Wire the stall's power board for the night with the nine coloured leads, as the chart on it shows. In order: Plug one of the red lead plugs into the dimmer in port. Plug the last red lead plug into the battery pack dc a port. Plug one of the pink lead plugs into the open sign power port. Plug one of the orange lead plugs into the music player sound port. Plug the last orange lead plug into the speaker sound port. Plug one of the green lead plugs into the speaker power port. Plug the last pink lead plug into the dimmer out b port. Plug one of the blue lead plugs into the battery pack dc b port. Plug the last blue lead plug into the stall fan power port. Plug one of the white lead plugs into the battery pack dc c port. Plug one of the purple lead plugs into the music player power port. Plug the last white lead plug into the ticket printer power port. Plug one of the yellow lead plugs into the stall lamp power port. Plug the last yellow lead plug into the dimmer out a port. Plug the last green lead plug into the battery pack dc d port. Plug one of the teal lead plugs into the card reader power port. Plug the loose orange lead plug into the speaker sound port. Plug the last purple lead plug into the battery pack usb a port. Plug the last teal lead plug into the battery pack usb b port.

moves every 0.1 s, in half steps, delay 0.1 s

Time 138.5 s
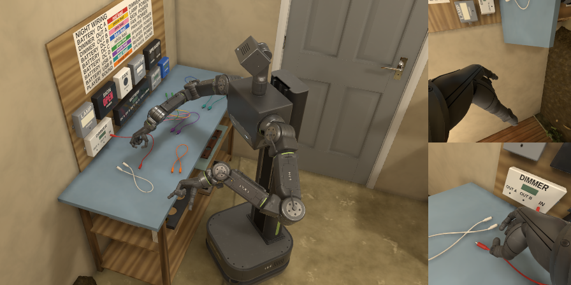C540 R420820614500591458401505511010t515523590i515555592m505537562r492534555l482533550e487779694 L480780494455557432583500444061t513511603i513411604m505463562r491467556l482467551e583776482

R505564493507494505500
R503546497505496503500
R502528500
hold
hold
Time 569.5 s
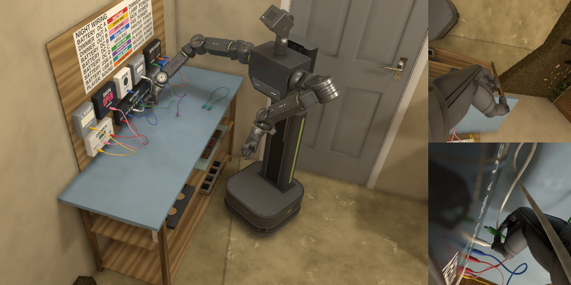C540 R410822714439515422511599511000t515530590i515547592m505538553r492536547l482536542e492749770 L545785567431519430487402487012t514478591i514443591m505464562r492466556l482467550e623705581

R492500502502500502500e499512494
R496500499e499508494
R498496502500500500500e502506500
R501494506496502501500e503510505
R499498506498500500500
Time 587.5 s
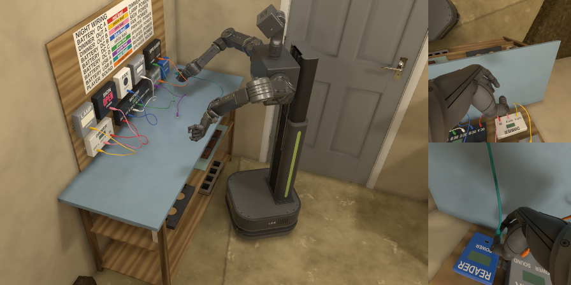C540 R453817803434505575501600494005t516526590i515550592m506538552r492536547l482535542e535755803 L482785602405519473482402495012t514478591i514443591m505464562r492466556l482467550e557705575

R452526515506534501500
R467518508504524501500
R484510502
R494504499500506502500
Rt502522485i505479484
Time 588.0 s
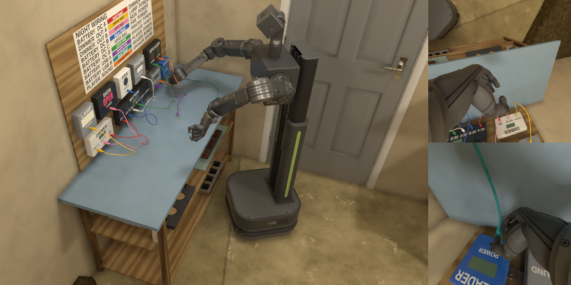C540 R444823807454500589501600500005t516526591i515550592m506538552r492536547l482535542e522764790 L482785602405519473482402495012t514478591i514443591m505464562r492466556l482467550e557705575

R502500498t501518489i504482488m500500499r500500499
Rt500514493i503486492l500501499
Rt500512494i503488493
hold
R500498502m500500501l500499501
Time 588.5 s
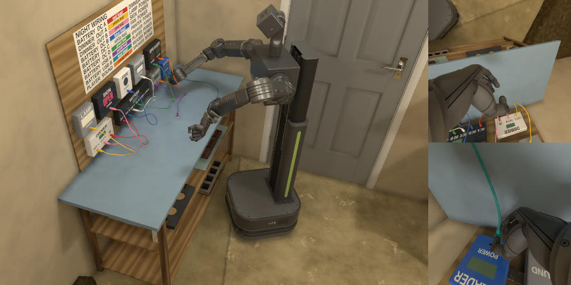C540 R444823807454500589500600500006t515526591i516550592m506538552r492536546l481536542e522764790 L483785602405519473482402495012t514478591i514443591m505464562r492466556l482467550e557705575

R500498508
R498498517502500498500
R498496525503502495500
R496496530503502493500t505513494
R498496525503500493500
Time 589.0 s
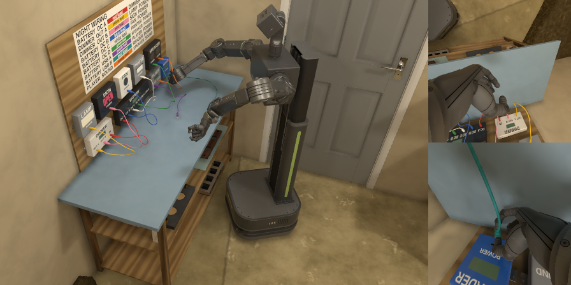C540 R443823810454500589502600501005t512526591i524548591m506538552r492536546l481535543e522764790 L483785602405519473482402495012t514478591i514443591m505464562r492466556l482467550e557705575

R496498519
R494498512502500498500t506513493i494489492r500500501
R493498506
R492498502
R494496501i501489495
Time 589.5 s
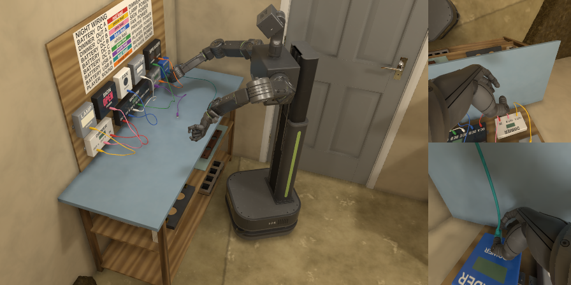C540 R442823814455500589505600502006t516525591i516550592m506538552r492536547l481535543e521764789 L483785602405519473482402495012t514478591i514443591m505464562r492466556l482467550e557705575

R496494501498500502500
R500496500
R500500500502500500500
R500502500i502488493
R498500500496500501500t500512495i502489494
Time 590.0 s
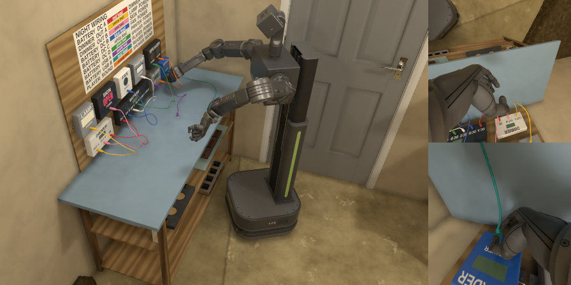C540 R441823814455500589504600502006t518526590i515551592m506538552r492536547l481535543e520765788 L483785602405519473482402495012t514478591i514443591m505464562r492466556l482467550e557705575

R496498501498500500500
R495496503507500496500t499513494i503487493
R495498503511500493500t499516492i503485491
R497498503503500497500t500518490i504483489
Rt500520489i504481487
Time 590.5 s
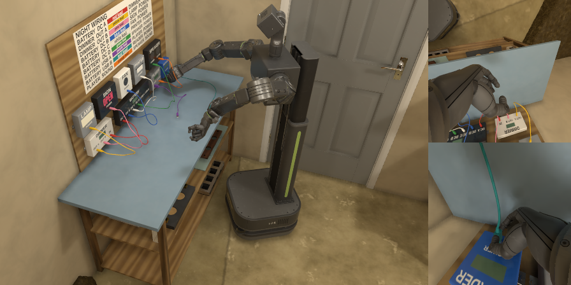C540 R440823814455499589506600504006t519526590i515551592m506538552r492536547l481535543e519765786 L483785602405519473482402495012t514478591i514443591m505464562r492466556l482467550e557705575

R498498500496500501500t500522486i504479484
Rt501524484i506477482
Rt500524484
hold
hold
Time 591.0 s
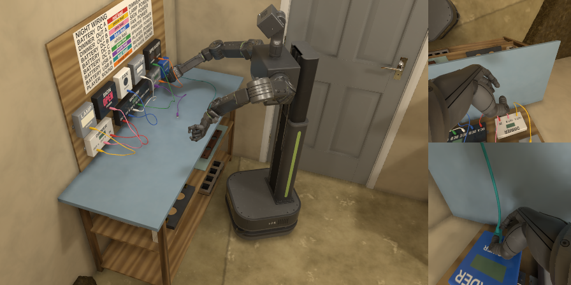C540 R440823814455500589507600503006t519526590i515551592m506538552r492536547l481535543e519765787 L483785602405519473482402495012t514478591i514443591m505464562r492466556l482467550e557705575

hold
R500498502502500502500
R502498502506500501500
R500498502510500500500
R498498500509500496500
R496498501507500496500
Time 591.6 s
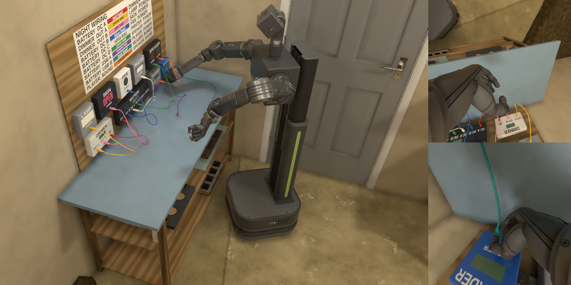C540 R440823814455497589507600507005t518526591i515551592m506538552r492536547l481535543e519766786 L483785602405519473482402495012t514478591i514443591m505464562r492466556l482467550e557705575

R495498503503500495500
R491498504501500496500
R489498505501500496500
R487500505499500496500
R487500505499500496500
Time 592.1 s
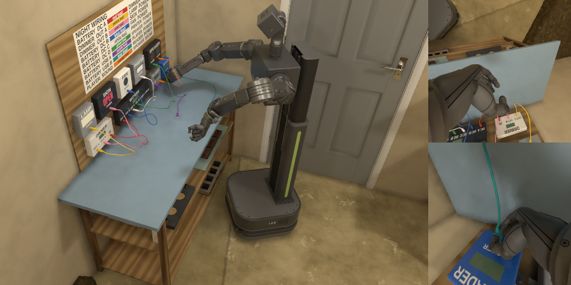C540 R439823815455496589510599509005t519526590i515551592m506538552r492536547l481535543e517766784 L483785602405519473482402495012t514478591i514443591m505464562r492466556l482467550e557705575

R485500507503500495500t499524484i506477481
R485500507506500492500
R487500507503500495500
R485500507496500501500
R485500507496500501500
